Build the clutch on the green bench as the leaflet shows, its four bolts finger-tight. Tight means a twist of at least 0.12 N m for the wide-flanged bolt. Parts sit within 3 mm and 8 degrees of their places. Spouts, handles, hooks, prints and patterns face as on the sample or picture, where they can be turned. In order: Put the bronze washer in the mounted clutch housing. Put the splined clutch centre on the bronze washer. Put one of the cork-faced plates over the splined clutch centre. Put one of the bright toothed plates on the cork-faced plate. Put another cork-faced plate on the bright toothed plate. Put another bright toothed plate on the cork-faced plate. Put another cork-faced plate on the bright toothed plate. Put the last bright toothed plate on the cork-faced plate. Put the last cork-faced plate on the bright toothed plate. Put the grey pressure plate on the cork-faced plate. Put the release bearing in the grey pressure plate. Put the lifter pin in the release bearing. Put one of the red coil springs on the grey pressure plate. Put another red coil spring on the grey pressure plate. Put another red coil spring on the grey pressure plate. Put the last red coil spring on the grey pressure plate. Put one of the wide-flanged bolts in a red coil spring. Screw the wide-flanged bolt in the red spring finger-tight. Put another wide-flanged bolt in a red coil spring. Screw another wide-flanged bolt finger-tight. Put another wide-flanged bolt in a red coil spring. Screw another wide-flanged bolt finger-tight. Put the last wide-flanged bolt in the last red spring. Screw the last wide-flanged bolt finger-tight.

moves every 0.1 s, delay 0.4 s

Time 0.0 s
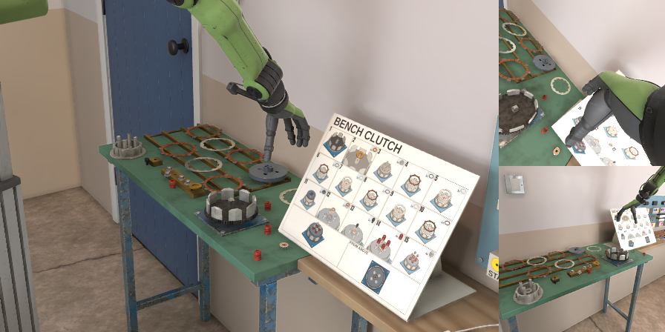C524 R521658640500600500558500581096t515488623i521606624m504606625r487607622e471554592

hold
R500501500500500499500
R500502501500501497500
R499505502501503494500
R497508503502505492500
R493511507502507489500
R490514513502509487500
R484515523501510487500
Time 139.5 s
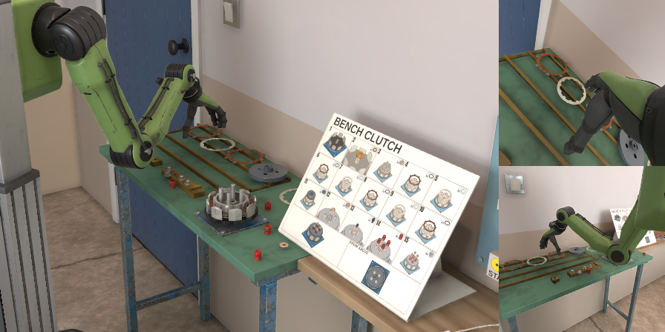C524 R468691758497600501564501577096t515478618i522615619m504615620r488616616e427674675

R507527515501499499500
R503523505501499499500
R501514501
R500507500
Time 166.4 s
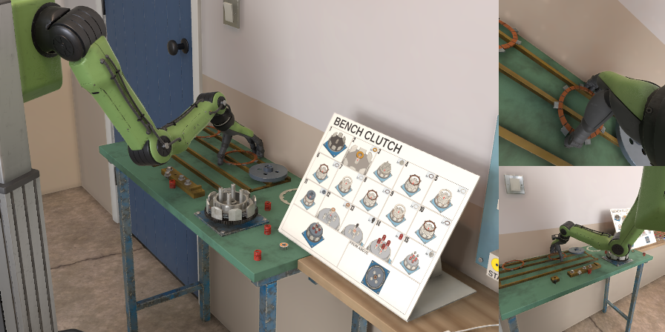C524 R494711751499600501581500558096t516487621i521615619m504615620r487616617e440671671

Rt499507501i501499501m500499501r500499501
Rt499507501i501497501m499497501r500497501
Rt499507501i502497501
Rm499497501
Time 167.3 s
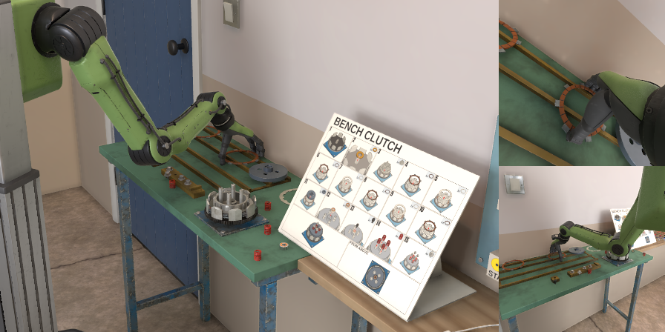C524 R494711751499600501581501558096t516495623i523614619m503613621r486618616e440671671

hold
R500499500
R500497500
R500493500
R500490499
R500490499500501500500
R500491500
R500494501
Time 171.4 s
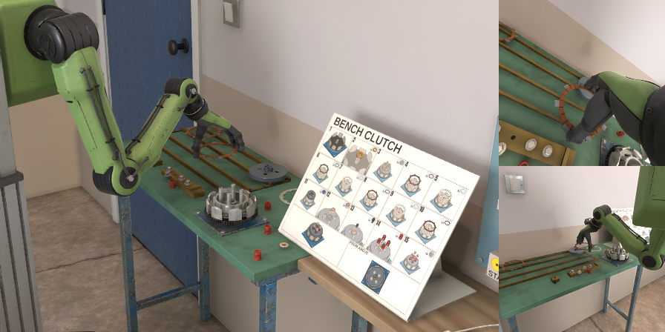C524 R479689706498600503588500548096t517495623i522615619m503613621r487618616e423678642

R500499500500500500500 B500500437
B500500447
B500500457
R500500501 B500500469
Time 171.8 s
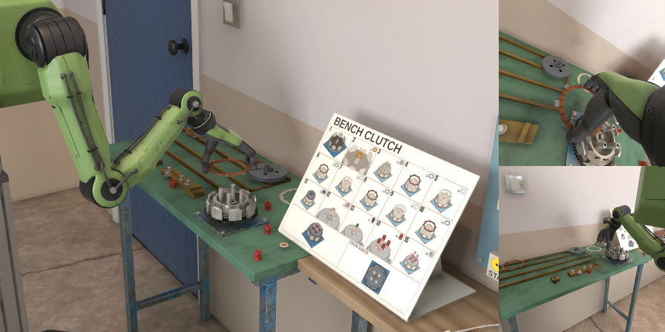C524 R487689677499600504596500527096t517495623i522614619m503613621r487618616e418678628

B500500482
hold
R500500501
hold
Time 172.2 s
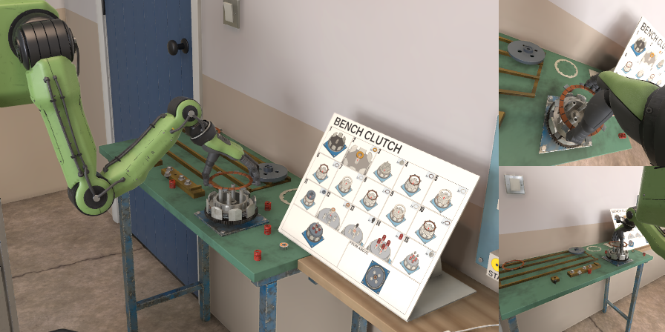C524 R489688658499600504599500512096t517495623i522614619m503613621r487618616e413678619

hold
hold
R500503502500499501500
R501506505499498501500
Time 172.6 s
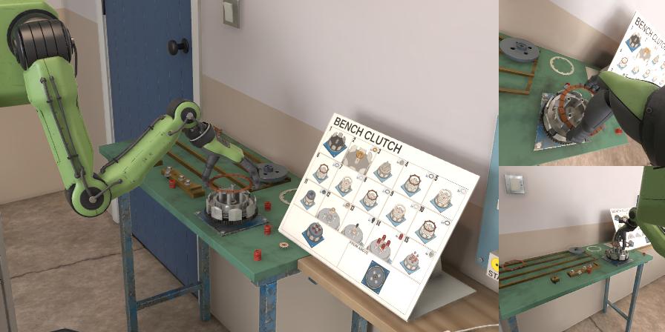C524 R489689656499600504599500510096t517495623i522614619m503613621r487618616e411678617

R501509506499497501500
R501510505499497501500
R501510503
R500510502
R500509501
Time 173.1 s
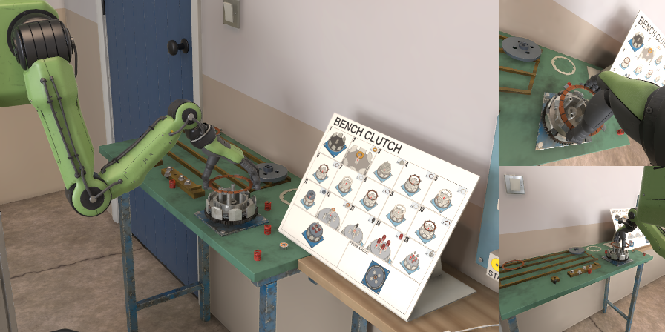C524 R489690657498600504599501512096t517495623i522614619m503613621r487618616e411678618

R500507500500500500500
R500504500
hold
hold
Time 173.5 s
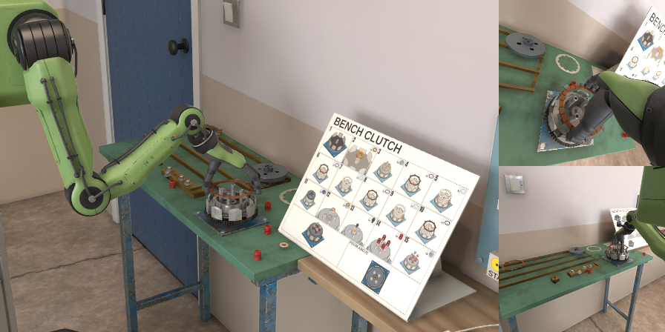C524 R489694658497600503599503515096t517495623i522615619m503613621r487618616e410678619

hold
hold
hold
hold
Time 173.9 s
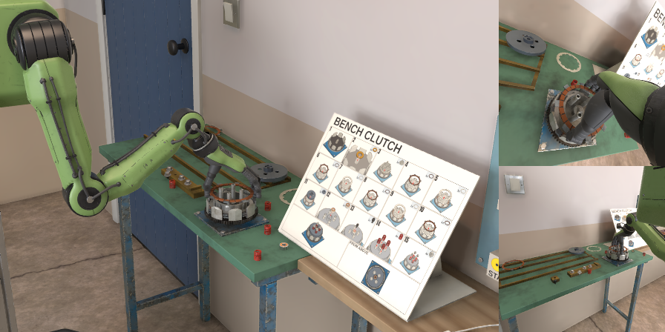C524 R489696658497600503599503515096t517495623i522614619m503613621r487618616e409678619

R499500500
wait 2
R500499500
Rt499501501i501501499m500503499r499503499
hold
Rt498501500i502501499m501503499r498503499
Rt498500500i502502499m501503499r499503498
Rt498499500i501503499m500503499r500503498
Rt499498500i500503499m500503499r500503498
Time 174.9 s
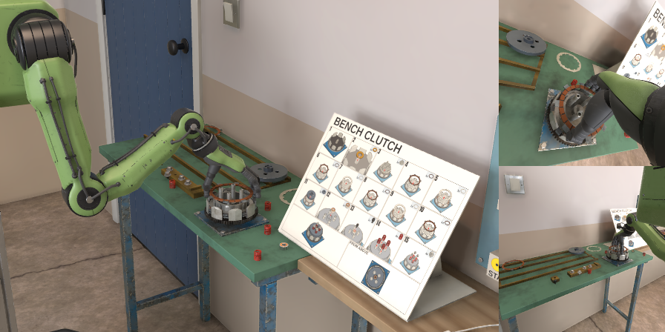C524 R489696658497600503599503515096t516494623i522615619m503614621r486619616e409678619

Rt500495499i499503499m500503499r500503498
Ri499503498
Ri500503498m500501500r500501500
Rt500498499i500503498
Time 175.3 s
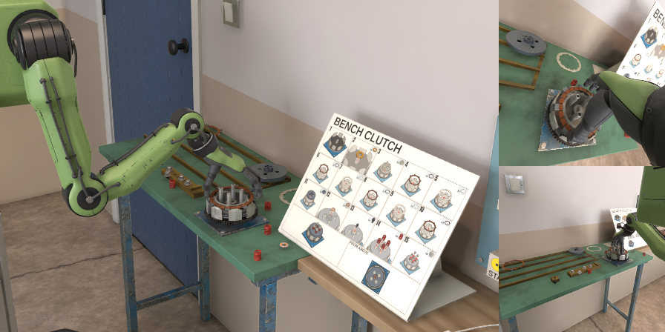C524 R489696658497600503599503515096t514494623i525618617m504618619r485623613e409678619

Rt500498499i500503498
Rt502498500r500501500
Rt505498500
R500499500t505498500
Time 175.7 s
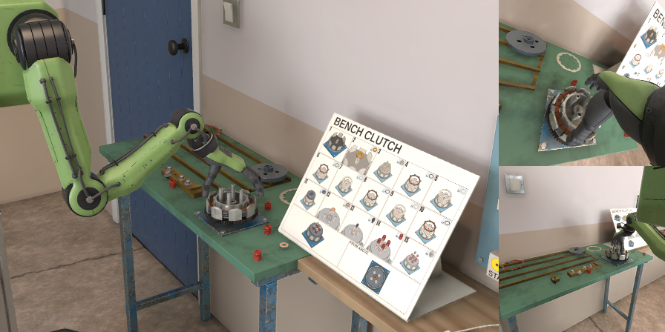C524 R489696658497600503599503515096t514489623i524622615m504621619r485626612e409678619

R500495500499498499500t502498500r500501499
R499489500499497497500t501498500m500500501r500502499
R498486500499496496500t498499500r500501499
R498487500499495495500t495499499
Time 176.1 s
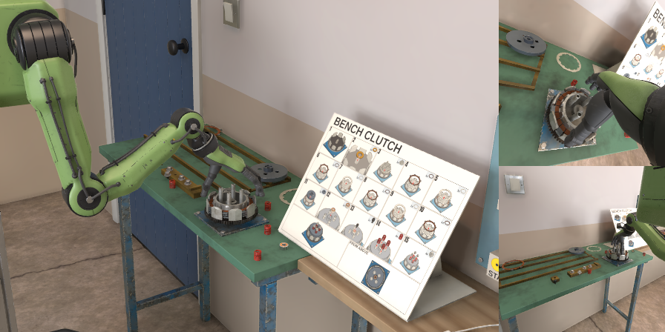C524 R489696658497600503599503515096t518487622i524625613m504621619r485627612e409678619

R499492500m500501500r500501500
Rr500500501
R500500500500500500500t502501501m500502500r500501500
Rt504501501r500502499
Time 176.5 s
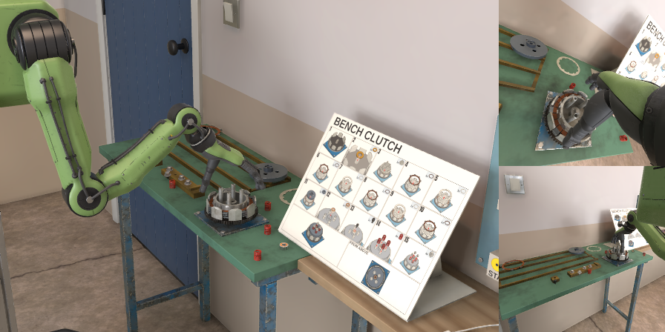C524 R489691658501600501598498519096t518485622i524625613m504621620r485628611e409678619

hold
Rt501500500i499497502m500493502r500499500
Rt499501500i496491506m500461502r500475510
Rt498502501i493486509m501436484r503433503
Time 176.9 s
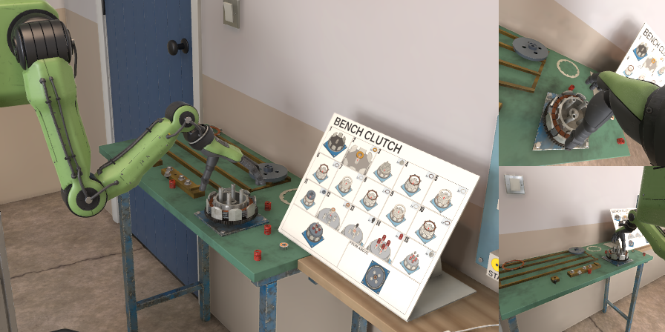C524 R489690658503600501598497521096t515484622i524625613m504623620r485629611e409678618

Rt498503501i493485508m502436462r505417467
Rm502462455r504443450
Rr502479460
Rr501497485
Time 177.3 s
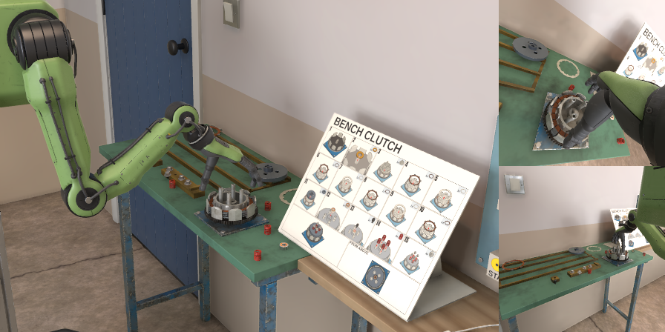C524 R489690658503600501598496521096t517485622i521619617m504596623r485613618e409678618

Rr501499493
Rr500500495
B500500501
B500500510
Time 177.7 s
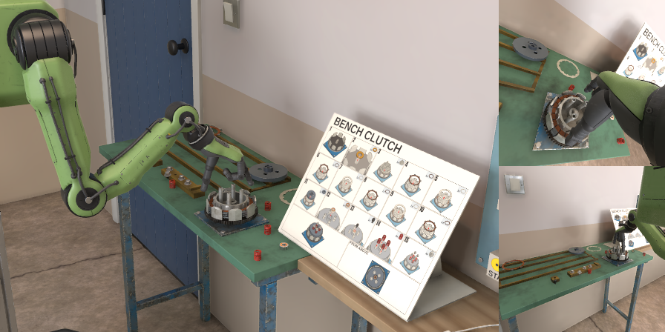C524 R489690658503600501598497521072t515488623i515606623m506544576r490540572e409678618

B500500525
R501500501 B500500541
R501500502 B500500554
R500500502500499500500 B500500564
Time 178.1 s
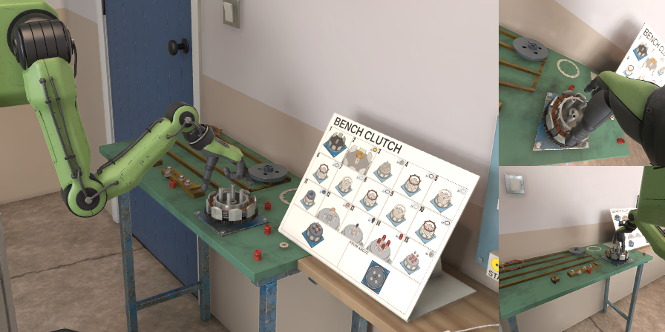C524 R489690658503600501598497521072t515488623i515606624m506543575r490540566e409678618

B500500570
B500500573
B500500573
B500500568
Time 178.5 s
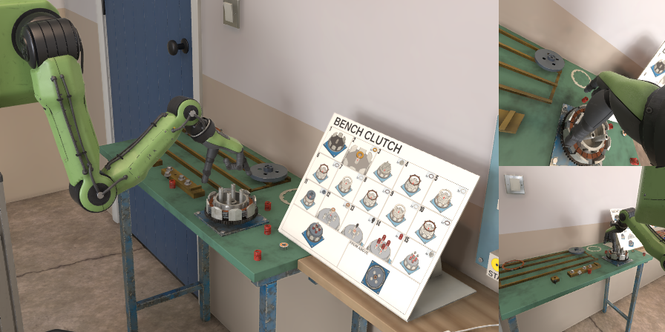C524 R488690675503600502594497534072t515488623i515606624m506543575r490540566e413678624

B500500560
R500500500500500500500 B500500549
B500500536
R500500499 B500500520
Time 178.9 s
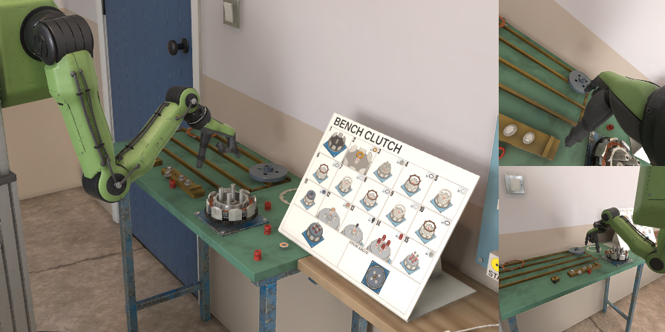C524 R481690702503600502584496554072t515488623i515606624m506543575r490540566e418678636

hold
R500500499
hold
hold
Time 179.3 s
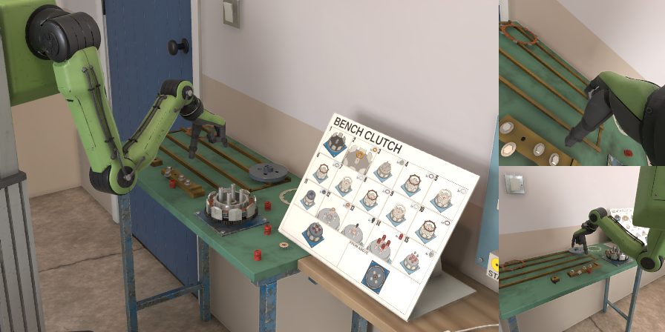C524 R474690717503600502577497564072t515488623i515606624m506543575r490540566e421678645

hold
hold
R504500498500502500500t500507501i500492502
R509500494500504500500t500515501i500483501
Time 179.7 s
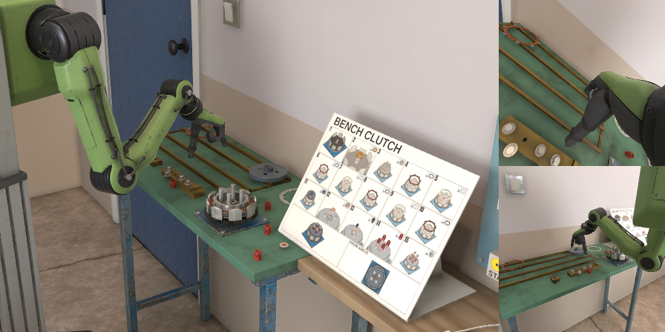C524 R474690718503600502576496564072t515488623i515606624m506543575r490540566e421678646

R518500489500508500500t500515499i500484498
R525500485500512500500t500512494i500488492
R531499482500515500500t500511487i501488483
R534499480500517500500t501510485i501489486
R535500479500517500500t501511488i501491491
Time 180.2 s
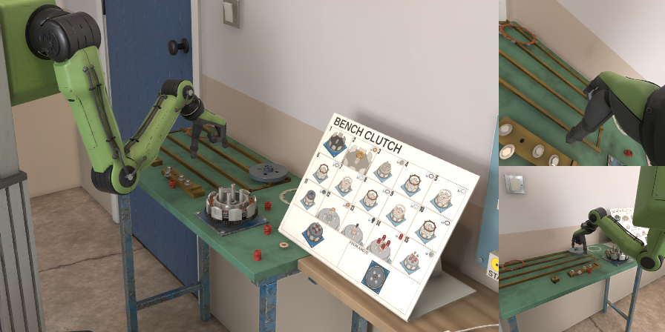C524 R476690716503600502578496562059t515496624i515597625m506543575r490540566e422678645

R535500479500517500500t501512494i501491498
R535499479500517500500t500510498i500495500
R534499479500517500500t500503499i500495500
R535499479500517500500i500497500
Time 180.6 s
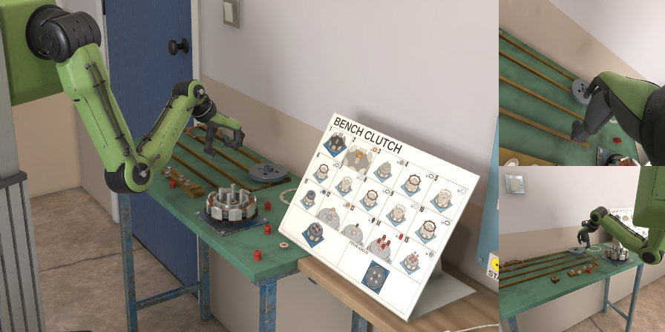C524 R488690710503600502589497545033t516513612i516577610m506543575r490540566e432675639

R535500479500517500500t500499500
R536503478500517500500t500502500
R536508477500516500500t500500501
R532520479500511499500t501503499i501496499m500500499r500500499
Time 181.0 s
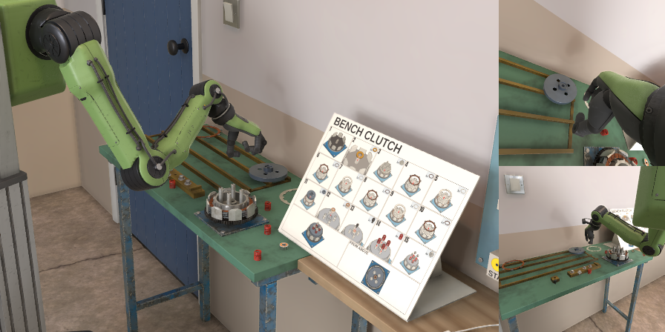C524 R502690701503600501598497521017t517524606i517569608m506543575r490540566e442670635

R526531483500505499500t501502500i500499500m500501500r500501500
R516535489500499500500t500504499i500497499m500500499r500500499
R507532495500496500500t500501500i500502500m500500501r500500501
R502524498500495500500
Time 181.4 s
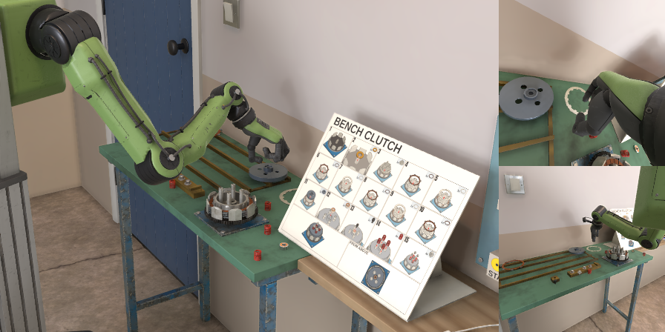C524 R517692692503600500600497496016t517525606i517567608m506543574r490540566e451665634

R500514499500496499500
R500506499
hold
R500500500
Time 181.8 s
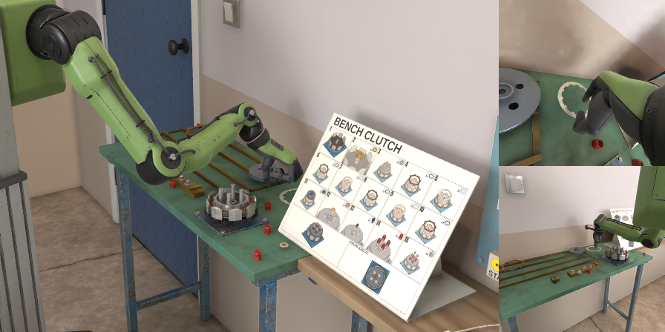C524 R525706688503600500600497494012t517528606i518565607m506543574r490540566e450665632

hold
hold
hold
hold
